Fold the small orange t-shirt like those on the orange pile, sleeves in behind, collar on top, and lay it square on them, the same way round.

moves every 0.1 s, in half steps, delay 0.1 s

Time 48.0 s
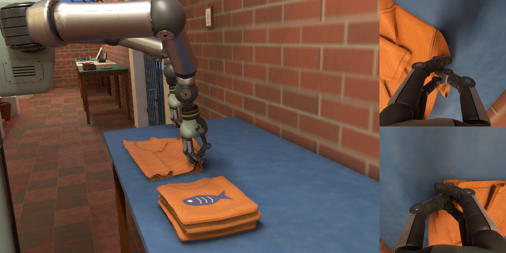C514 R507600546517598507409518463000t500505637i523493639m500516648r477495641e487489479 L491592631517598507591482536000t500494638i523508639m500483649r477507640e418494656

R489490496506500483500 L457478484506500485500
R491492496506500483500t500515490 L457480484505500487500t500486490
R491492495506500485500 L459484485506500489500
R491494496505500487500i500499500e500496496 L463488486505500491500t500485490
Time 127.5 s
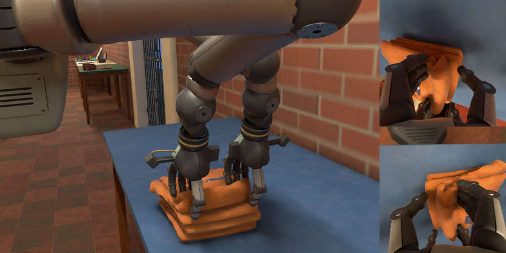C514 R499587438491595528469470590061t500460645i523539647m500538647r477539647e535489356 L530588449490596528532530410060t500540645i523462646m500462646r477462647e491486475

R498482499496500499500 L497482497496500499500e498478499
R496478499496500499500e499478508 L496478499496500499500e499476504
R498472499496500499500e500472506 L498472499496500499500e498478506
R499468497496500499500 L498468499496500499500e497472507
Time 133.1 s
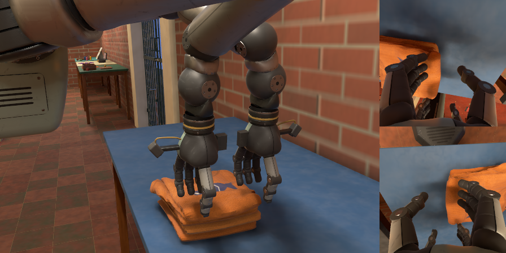C514 R504579423496599512468488594062t500460645i523539647m500539647r477539646e534477354 L535580434496599511533512406062t500540645i523461646m500461646r477461647e491477474

R497480501 L497480501
R497482503 L497482501
hold
hold
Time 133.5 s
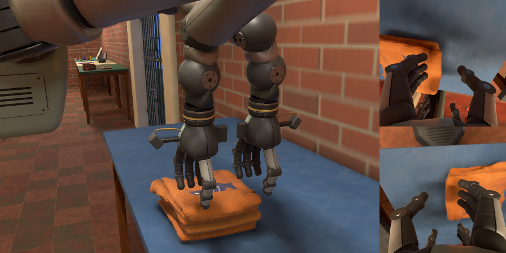C514 R504575423496599512468487594062t500460645i523539647m500539647r477539646e533474353 L535576434496599511533512406062t500540645i523461646m500461646r477461647e490475475

hold
R499496497t500498499i500501500m500501500 L493494508498500499500
R500492496r500501500 L485490516494500498500
R500490494499500497500t500498500i500502500m500502500r500502500 L481488523493500497500
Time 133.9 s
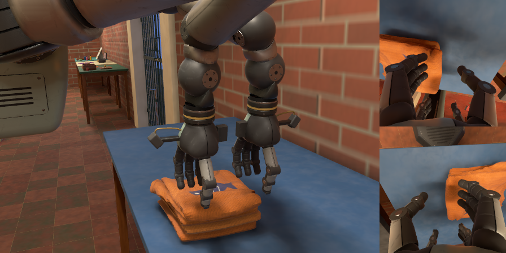C514 R504575423496599512468487594063t500459645i523539647m500539647r477539646e533474353 L534576435496599510533511406062t500540645i523461646m500461646r477461647e490474476

R498490493 L479486526493500497500
R499488491498500499500t500497500i500503500m500503500r500503500 L479486526493500497500
R502488490t500499500i500502500m500501500r500501500 L477486528491500496500
R502486488t500496500i500504500m500504500r500504500 L474486529489500496500
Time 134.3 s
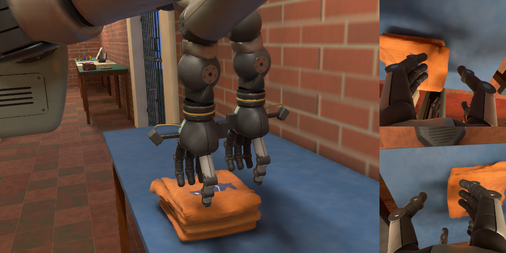C514 R504573421497599511468489594066t500458645i523541647m500541647r477541646e533472351 L531573440498600505533505406062t500540645i523461646m500461646r477461647e488472488

R501484487498500499500t500498500i500501500m500501500r500501500 L473486531489500496500
R501484485t500495500i500504500m500504500r500505500 L473486532489500496500
R504482484498500499500t500498500i500501500m500501500r500501500 L471488532487500495500
R505482482498500499500t500496500i500504500m500505500r500504500e489480483 L471490532487500495500
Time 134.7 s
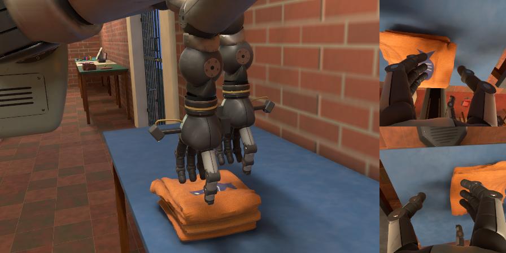C514 R505570418497599510468489594072t500454645i523544647m500544647r477544646e532471347 L525570446502600496533495406062t500540645i523461646m500461646r477461647e484470503

R505480482496500499500t500499500i500502500m500502500r500501500e492484486 L472492530484500496500
R505480482t500496500i500505500m500505500r500505500e492486482 L474496529484502496500
R505480482t500498500i500501500m500501500r500502500e490492481 L475500527487502495500
R505480481498500499500t500495500i500504500m500504500r500504500e489488479 L473504526489500496500
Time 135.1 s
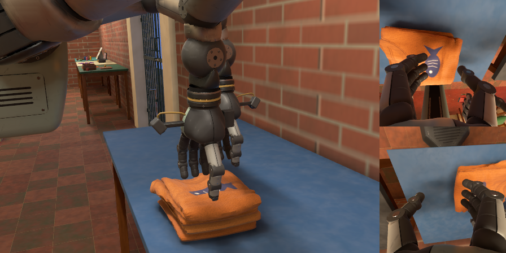C514 R507566414498600509468491594079t500452645i523548647m500548647r477547646e530467343 L520569452506599485533484407062t500540645i523461646m500461646r477461647e477471519

R506478479496500499500t500498500i500501500m500501500r500501500e491488479 L472506524491500496500
R506478479t500496500i500504500m500504500r500504500 L472512524491500496500
R506478479t500499500i500501500m500501500r500501500 L473514522489500496500
R506478479496500499500t500496500i500504500m500504500r500504500 L475516521489500496500
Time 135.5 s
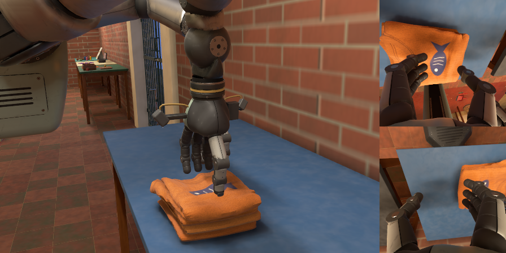C514 R509561409498600507468493594084t500448645i523550647m500550647r477550646e527465338 L514571457509597477532476408062t500540645i523461646m500461646r477461647e470474530

R508476479t500499500i500501500m500501500r500501500 L478518517489500496500
R510476480t500496500i500504500m500504500r500504500 L484518513489500496500
R510478478498500499500t500499500i500501500m500501500r500501500 L488522510491500496500
R510480478496500499500t500496500i500504500m500504500r500504500 L492526505494500498500
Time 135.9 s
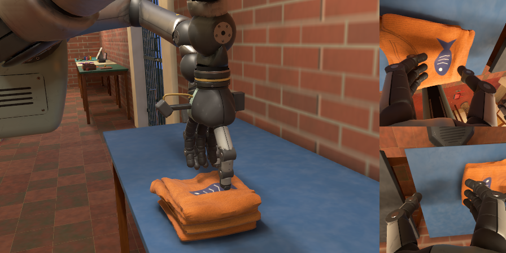C514 R511557405499600506468494594088t500447645i523552647m500552647r477552646e524463332 L511574460512595470531468411062t500540645i523461646m500461646r477461647e463479538

R512480481t500499500i500501500m500501500r500501500e485480488 L495530502
R513480483498500499500t500495500i500504500m500504500r500504500e485480490 L497530503
R513480483498500499500t500498500i500501500m500501500r500501500e488490487 L497530503
R511482483496500499500t500495500i500504500m500504500r500504500e491490490 L495526502
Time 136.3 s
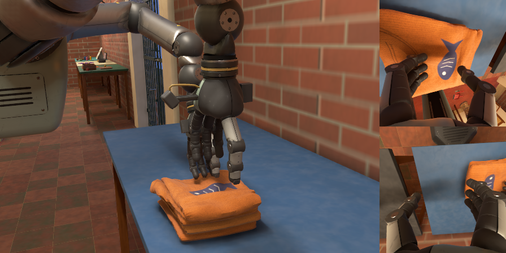C514 R514553401499600504467496594093t500444645i523555647m500555647r477555647e521460328 L510581461512594468531466411062t500540645i523461646m500461646r477461647e461484540

R512482485t500499500i500501500m500501500r500501500e488484491 L495518502
R509484486t500496500i500504500m500504500r500504500e486482492 L495510502
R509484488498500499500t500499500i500501500m500501500r500501500e488484493 L494506504
R509486488t500495500i500504500m500504500r500504500e491490495 L492502505
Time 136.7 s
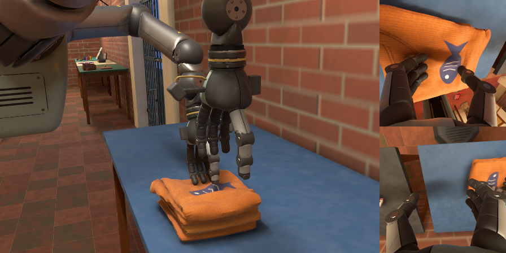C514 R517549397500600502467498595100t500441645i523558647m500558647r477558647e518457324 L509585462512594468531466411061t500540645i523461646m500461646r477461647e461486540

R508486490t500498500i500501500m500501500r500501500 L487500506
R507488492498500499500t500495500i500504500m500504500r500504500 L486498508
R507490492t500499500i500501500m500501500r500501500 L485498507
R505492493t500496500i500505500m500504500r500504500 L486498508i500499500
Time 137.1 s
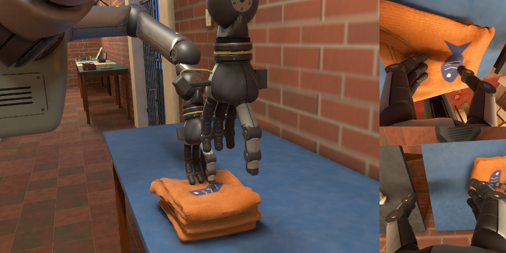C514 R519546395500600501467499595107t500437645i523561647m500561647r477561647e516455323 L507586463512594468531466411061t500540645i523461646m500461646r477461647e460487542

R502492494t500494500i500507500m500507500r500507500 L490498505
Rt500491500i500510500m500510500r500510500 L493494502
Rt500492500i500509499m500509499r500508500 L496490500
Rt500493500r500506500 L497484501
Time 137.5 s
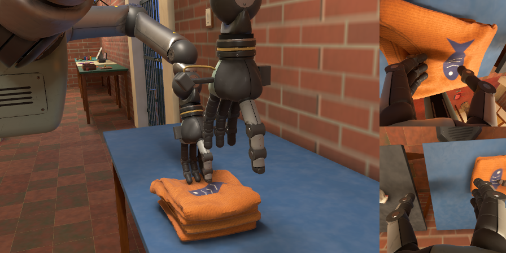C514 R520545394500600501467499595123t500430645i523570647m500570647r477570647e515455321 L506585464513594468531466411061t500540645i523461646m500461646r477461647e458486543

Ri500502500 L497480501
Ri500501500m500501500r500501500 L497478501
R498498499 L497478501
L497478501
